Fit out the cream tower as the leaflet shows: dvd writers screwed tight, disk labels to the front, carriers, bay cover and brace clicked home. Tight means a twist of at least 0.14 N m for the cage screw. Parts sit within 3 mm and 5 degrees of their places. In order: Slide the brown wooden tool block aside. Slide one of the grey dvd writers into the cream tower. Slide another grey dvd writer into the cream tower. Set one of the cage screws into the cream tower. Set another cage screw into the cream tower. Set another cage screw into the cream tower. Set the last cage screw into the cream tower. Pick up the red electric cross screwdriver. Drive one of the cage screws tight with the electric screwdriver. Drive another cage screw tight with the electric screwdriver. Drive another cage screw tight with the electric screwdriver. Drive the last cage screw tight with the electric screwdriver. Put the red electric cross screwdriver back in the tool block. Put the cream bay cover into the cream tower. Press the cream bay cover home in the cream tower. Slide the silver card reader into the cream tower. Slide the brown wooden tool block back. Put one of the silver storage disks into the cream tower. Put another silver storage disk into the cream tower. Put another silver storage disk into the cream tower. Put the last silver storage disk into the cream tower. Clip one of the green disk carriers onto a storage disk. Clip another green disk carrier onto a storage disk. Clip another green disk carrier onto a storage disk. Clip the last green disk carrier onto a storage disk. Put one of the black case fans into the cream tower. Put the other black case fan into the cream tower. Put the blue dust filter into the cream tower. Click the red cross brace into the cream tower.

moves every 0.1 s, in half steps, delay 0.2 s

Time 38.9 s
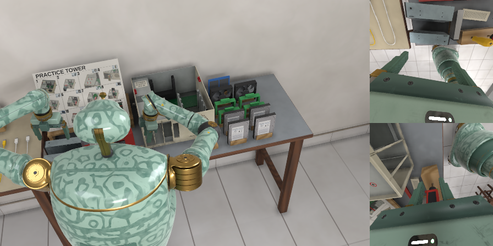C544 R438821556480598495530501405037e507778519 L345790532500600499600500497110e292738482

R596466451
R594466452
R594466452
R594466452
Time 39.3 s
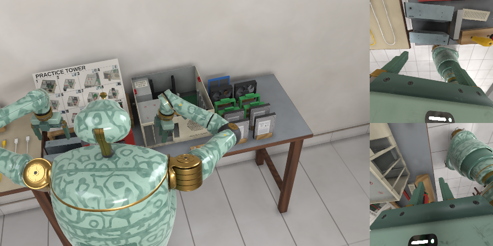C544 R458813547480598495529501404037e526774511 L345790532500600499600500497110e292738482

R594466452
R594466452
R594468452
R594468452
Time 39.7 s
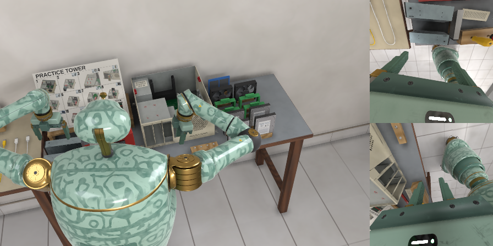C544 R478806536480598495529501404037e543769498 L345790532500600499600500497110e292738482

R594466452499498498500
R594466452
R594466452
R594466452
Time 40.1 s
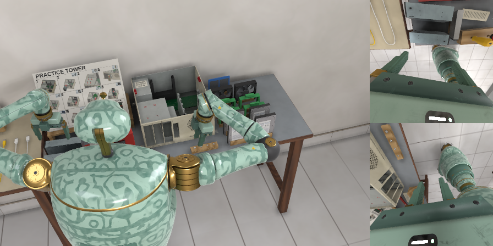C544 R498799526480598495530501405037e556761479 L345790532500600499600500497110e292738482

R590468453
R575472460
R558478470
R531488485 L500500500
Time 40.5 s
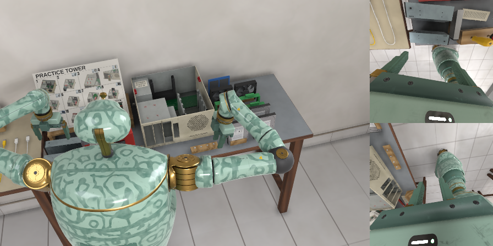C544 R517792516480598495530501405037e563751459 L345790532500600499600500497110e292738482

R511496494
hold
hold
hold
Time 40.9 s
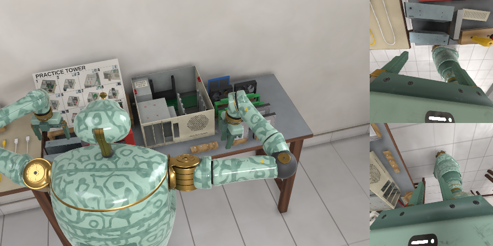C544 R523790513480598494530501405037e563747451 L345790532500600499600500497110e292738482

B500496505
B500488513
B500479523
B500471532
B501464539
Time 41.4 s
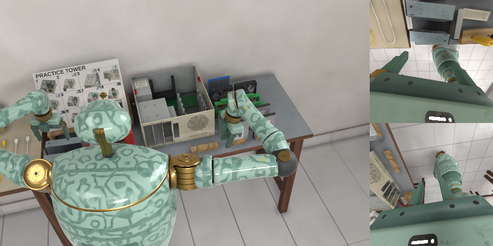C544 R523790514481598494531501405037e565747453 L345790531500600499600500498110e294738480

B502458546
B502453552
R503500501 B502450555
B502447558
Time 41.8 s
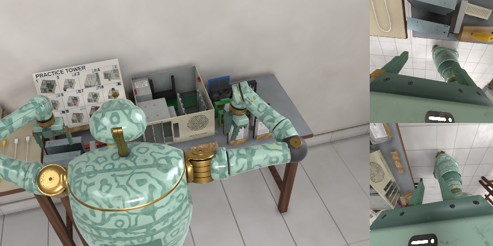C544 R529790526481598492543501410037e577747470 L350790521500600500600500510110e305738465

B502447558
B502448557
B502451553
B501455549
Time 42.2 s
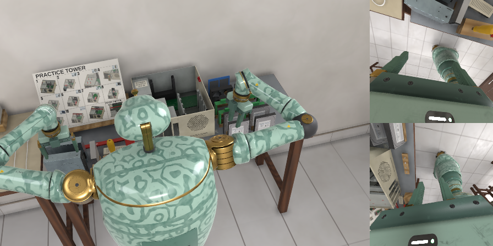C544 R534790542483598489556501417037e592748497 L358790510500600500597500525110e324738445

B501460544
B501467536
B500475528
B500483519
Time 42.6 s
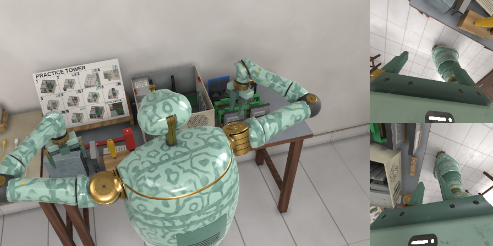C544 R537790559485598486568501427037e600748522 L368790499500600500592500540110e344738430

B500491509
hold
hold
hold
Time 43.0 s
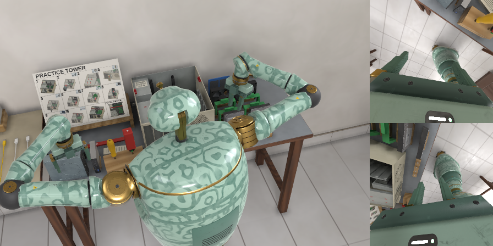C544 R537790567486598485573501432037e603748532 L373790495500600500589500546110e352738425

hold
L491510518500486500462
L478524537501472502500
L473530545501466502500
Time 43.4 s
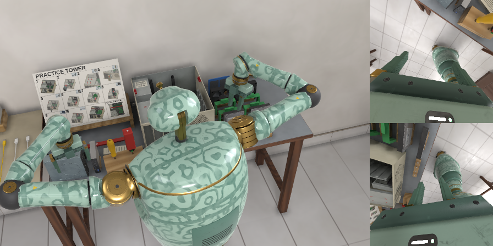C544 R537790567486598485573501432037e603747532 L373790495501600500589500546110e352738425

L473530545501464502500
L473530545503462501500
L473530547503462501500
L473530547503464501500
